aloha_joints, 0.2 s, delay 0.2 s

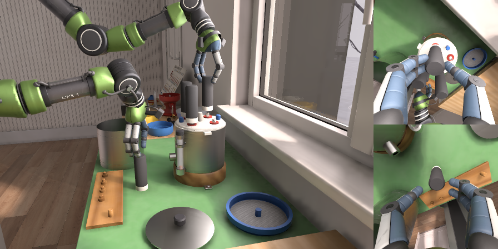R joints -16 -4 102 31 -72 127, 456 -55 138, 0 0 -100, -40 -91 0, 51, tips 0 -34 145, 12 34 146, -12 33 146. L joints -12 38 75 28 -84 137, 696 34 329, 0 0 -100, 51 -86 0, 30, tips 0 24 145, 12 -22 147, -12 -24 146. Torso joints 706. Base. Camera 450 -850 452, 18 94 -29, 98 -19 -1
[-0.217, 0.660, 1.312, 0.487, -1.460, 2.396, 0.24, 0.000, 0.024, 0.145, 0.012, -0.022, 0.147, -0.012, -0.024, 0.146, -0.284, -0.063, 1.776, 0.543, -1.261, 2.223, 0.40, 0.000, -0.034, 0.145, 0.012, 0.034, 0.146, -0.012, 0.033, 0.146, 0.706, 0.000, 0.000, 0.000]

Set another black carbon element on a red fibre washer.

[-0.214, 0.651, 1.288, 0.486, -1.430, 2.386, 0.12, 0.000, 0.012, 0.141, 0.012, -0.013, 0.144, -0.012, -0.014, 0.144, -0.284, -0.063, 1.776, 0.543, -1.261, 2.223, 0.40, 0.000, -0.034, 0.145, 0.012, 0.034, 0.146, -0.012, 0.033, 0.146, 0.706, 0.000, 0.000, 0.000]
